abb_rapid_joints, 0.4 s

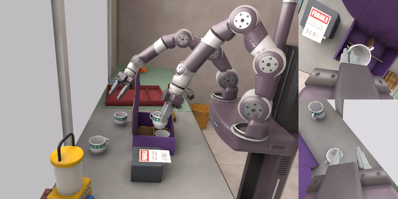R joints 9 35 25 69 -121 -41 58, 638 -153 157, 46 50 -73, 87 -42 26, 45. L joints -27 -4 31 118 -40 25 82, 385 94 157, 35 13 -93, 35 -94 0, 7. Torso joints 620. Base. Camera 418 953 566, 3 -93 -36, -100 -6 6
T_ROB_R: MoveAbsJ [9.0,35.2,24.5,68.8,-120.6,-41.2,57.7], vmax, fine, tool0;
T_ROB_R: g_MoveTo 44.8;
T_ROB_L: MoveAbsJ [-26.8,-3.8,31.0,117.9,-40.0,25.2,82.5], vmax, fine, tool0;
T_ROB_L: g_MoveTo 7.3;
Set_torso [620.2];
Set_base [0.0,0.0,0.0];

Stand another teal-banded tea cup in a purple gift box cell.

T_ROB_R: MoveAbsJ [7.2,47.7,15.0,61.1,-140.5,-53.8,77.0], vmax, fine, tool0;
T_ROB_R: g_MoveTo 33.8;
T_ROB_L: MoveAbsJ [-42.6,1.8,30.8,110.1,-38.0,29.6,87.7], vmax, fine, tool0;
T_ROB_L: g_MoveTo 0.0;
